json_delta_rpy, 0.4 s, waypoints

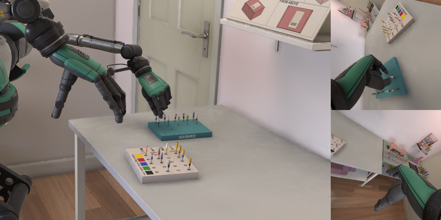R 370 -418 294, 0 0 -100, 100 0 0, 96, tips 15 -12 123, 21 106 124, 4 106 125, -13 107 122, -28 104 102. L 552 301 67, 28 15 -95, -47 88 0, 5, tips 15 -33 125, 16 -61 125, 7 -44 74, -10 -40 66, -21 -39 59. Camera 437 -1421 614, 8 95 -30, 100 -7 4

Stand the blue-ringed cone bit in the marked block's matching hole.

{"right": {"position": {"x": 0.1, "y": -0.1, "z": 0.0}}, "left": {"position": {"x": 1.5, "y": 2.2, "z": -25.3}, "rotation": {"roll": 0.5, "pitch": -0.1, "yaw": 0.0}, "thumb": {"thumb_x": 0.0, "thumb_y": -0.1, "thumb_z": 0.0}, "index": {"index_x": -0.1, "index_y": -0.3, "index_z": 0.0}, "middle": {"middle_x": 0.0, "middle_y": 0.1, "middle_z": 0.0}, "ring": {"ring_x": -0.1, "ring_y": -0.1, "ring_z": -0.6}, "little": {"little_x": 0.2, "little_y": 0.0, "little_z": 0.1}}}
